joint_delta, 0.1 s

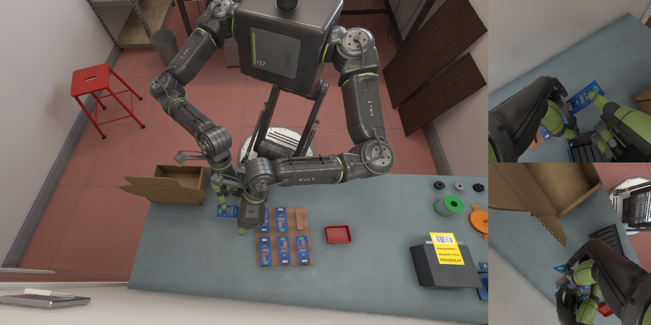R joints 77 11 -77 85 61 -82 -151, 567 59 131, 67 53 -52, -35 -39 -85, 0, tips 15 41 124, 16 53 125, 6 45 64, -10 41 57, -21 40 52. L joints 70 32 -68 91 57 -86 82, 554 113 104, -19 -33 -92, -87 -37 32, 29, tips 15 -16 107, 16 -77 108, 6 -43 72, -9 -41 62, -22 -40 57. Torso joints 371. Base. Camera 691 263 813, -37 -28 -88, -48 87 -8

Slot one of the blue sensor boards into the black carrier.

Rt501509497i501491497m500501499r499501500l500501499 L500500500500500500500501t501500500i500500500m500500502r499500503l500500502 B500500500
